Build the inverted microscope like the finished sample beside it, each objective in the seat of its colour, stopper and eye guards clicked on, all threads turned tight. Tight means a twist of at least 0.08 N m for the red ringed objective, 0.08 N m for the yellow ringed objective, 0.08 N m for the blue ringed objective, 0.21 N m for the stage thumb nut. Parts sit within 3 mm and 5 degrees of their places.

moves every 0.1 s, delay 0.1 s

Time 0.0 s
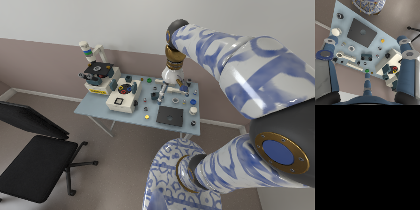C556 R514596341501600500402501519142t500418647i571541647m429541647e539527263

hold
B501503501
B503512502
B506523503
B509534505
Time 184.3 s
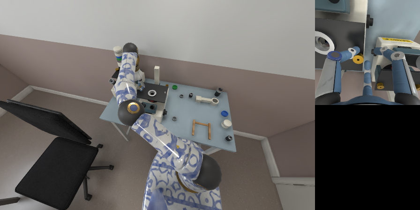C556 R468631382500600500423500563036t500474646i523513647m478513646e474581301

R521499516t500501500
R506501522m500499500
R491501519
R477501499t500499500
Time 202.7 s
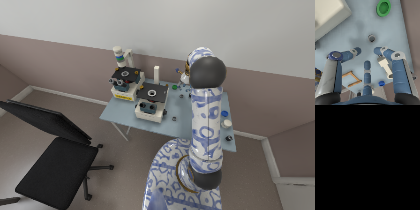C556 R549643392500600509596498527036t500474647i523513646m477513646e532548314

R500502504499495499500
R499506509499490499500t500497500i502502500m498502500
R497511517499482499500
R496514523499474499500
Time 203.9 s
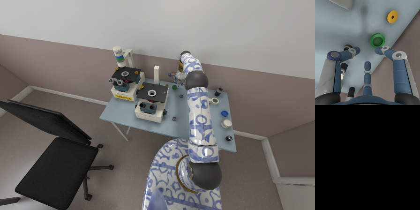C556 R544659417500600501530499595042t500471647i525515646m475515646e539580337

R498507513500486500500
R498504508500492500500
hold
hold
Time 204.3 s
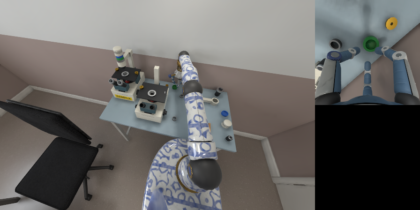C556 R543663423500600500508500600042t500471647i525515646m475515646e540597342

hold
hold
R500492500
R500483499
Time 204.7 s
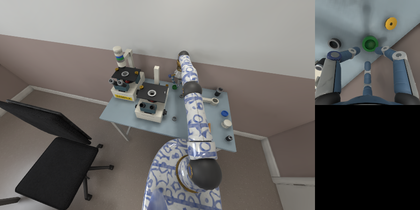C556 R543663424500600500508500600042t500471647i525515646m475515646e540597342

R499470495
R498459491
R496454483
R494454477
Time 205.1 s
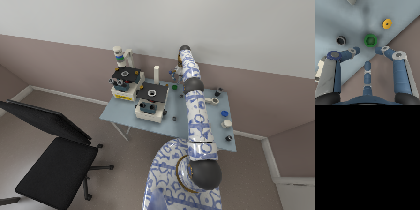C556 R543651422500600500508500600042t500471647i525515646m475515646e540588340

R493455472
R493458472
R494464476
R495472481
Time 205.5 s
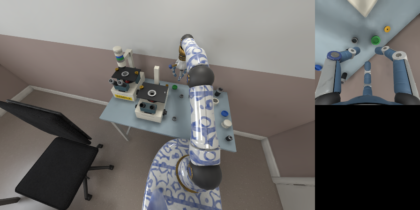C556 R540629410500600501508499600042t500471647i525515646m475515646e537561327

R497482487
R498489492
R499495497
R500498499
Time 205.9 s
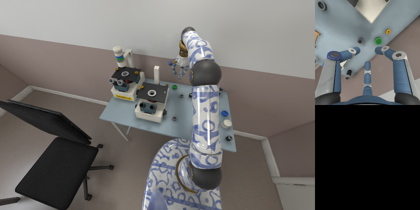C556 R538622404500600500508500600042t500471647i525515646m475515646e537556323

hold
hold
B500501500
B501508500
B502520501
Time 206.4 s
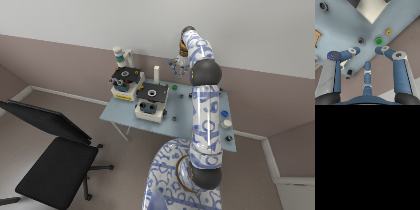C556 R538622404500600500508500600042t500471647i525515646m475515646e536556323

B503532501
B504539501
B504539501
B503532502
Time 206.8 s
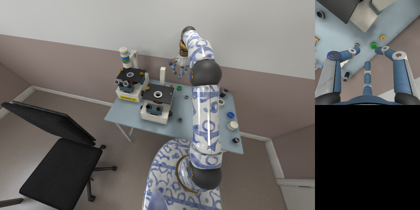C556 R538622404500600500508500600042t500471647i525515646m475515646e537556323

B502520501
hold
hold
hold
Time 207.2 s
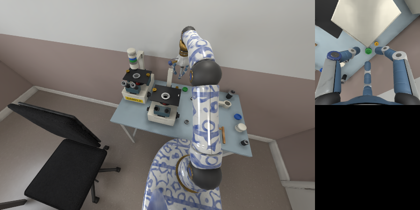C556 R538622404500600500508500600042t500471647i525515646m475515646e537556323

hold
hold
hold
R500494500
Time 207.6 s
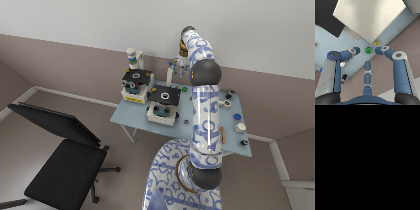C556 R538622404500600500508500600042t500471647i525515646m475515646e537556323

R500487501
R501482503500499500500
R503483508501498500500
R505496516502496500500
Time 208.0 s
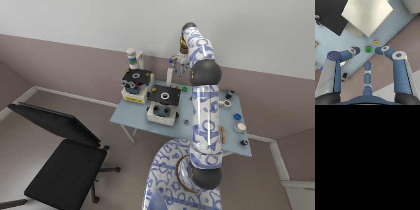C556 R538617405500600500508500600042t500471647i525515646m475515646e537557324

R507512523503494500500
R508525528504493499500
R509533529504493499500
R508539525504493500500
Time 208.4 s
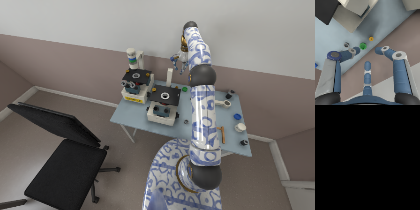C556 R541620414500600504499496600042t500471647i525515646m475515646e539567331

R506542521503494500500
R504544513502497500500
R502547507502499500500
R501545503
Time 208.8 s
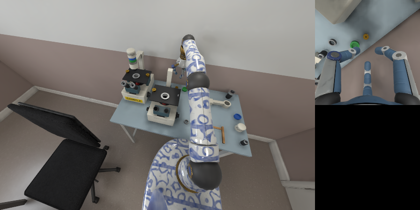C556 R544639423500600507491493599042t500471647i525515646m475515646e541580337

R500543501
R500537500
R500528499
R500518499
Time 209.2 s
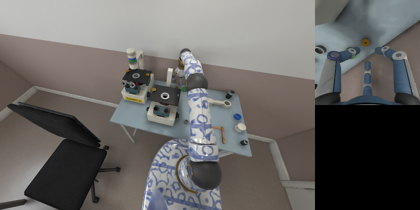C556 R544658424500600509491492599042t500471647i525515646m475515646e541583338

R500509500
R500504500
R500502500
R500501500
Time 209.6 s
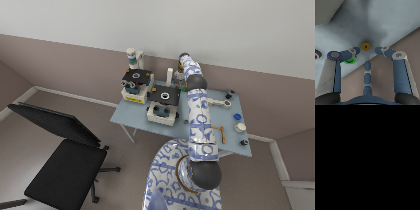C556 R544663424500600509491491599042t500471647i525515646m475515646e540584339

hold
hold
R499507498
R498514497
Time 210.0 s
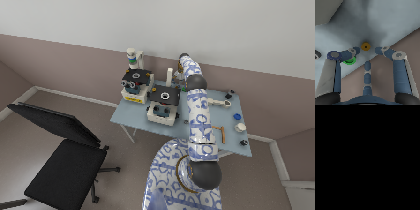C556 R544664424500600509491491599042t500471647i525515646m475515646e540584339

R498518498
R499519498t500502500i499499500m501499500
R500515499t500506498i493496498m507496498
R500510499t500501500i499499500m501499500
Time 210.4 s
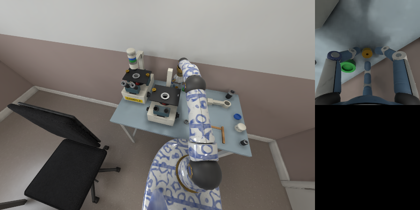C556 R544672423500600509491491599040t500472646i524514646m476514646e540586340

Rt500506498i493495497m508495497
Rt500498501i502501501m498501501
Rt500500501i500500501m500500501
Rt500502501i499500502m501499502
Rt500503501
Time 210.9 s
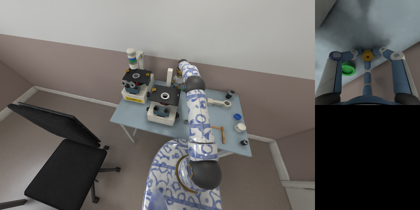C556 R544674423500600509491491599032t500476646i521512646m479512646e540587340

Rt500504500i496498500m504498500
Rt500505500i496497500m505497500
Rt500505500i496497500m505497500
Rt500500501i499500500m501499500
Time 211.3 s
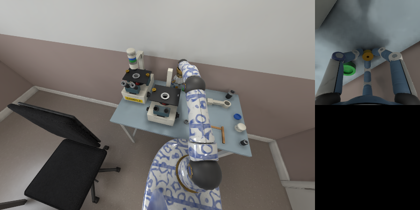C556 R544674423500600509491491599025t500480646i518511647m482510647e540587340

Rt500509496i487493494m513493493
Rt500518490i476486485m524486484
Rt500525485i469482477m531482476
Rt500524486i471483478m530483478
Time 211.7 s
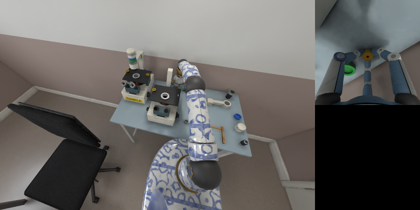C556 R544674423500600509491491599020t500482646i516510646m485509646e540587340

Rt500523486m529483479
hold
Ri472482479m528482479
hold
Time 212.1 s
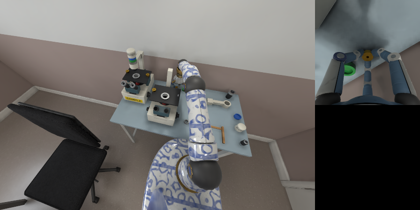C556 R544674423500600509491491599020t500482646i515510646m485510646e540587340

R500498500
R500492500
R500483500
R500468500
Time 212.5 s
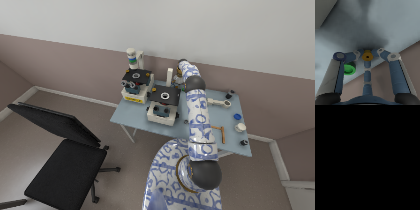C556 R544672423500600509491491599020t500482646i515510646m485509646e540586340

R500455500
R500448500
R500446500
R500446500
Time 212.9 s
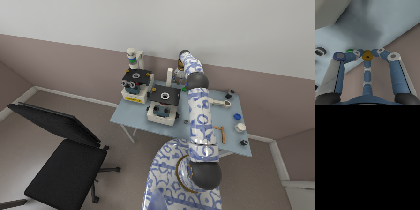C556 R544654423500600509491491599020t500482646i515510646m485509646e540579337

R500448498499499500500
R499453494499496500500
R498458488499492500500
R497466481499488500500i473481479
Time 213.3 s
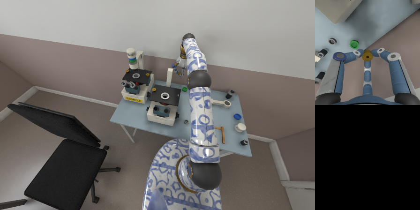C556 R543632422500600509488491599020t500482646i515510646m485509646e541575335

R496473475499485499500
R496477471499483499500
R495479469499482499500
R495480469499481500500
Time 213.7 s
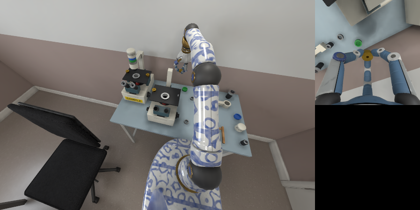C556 R542619412499600508467492594020t500482646i516509646m485509646e540560326

R495480469499481500500
R496479470499481500500
R496479470499481499500
R495480469499481499500
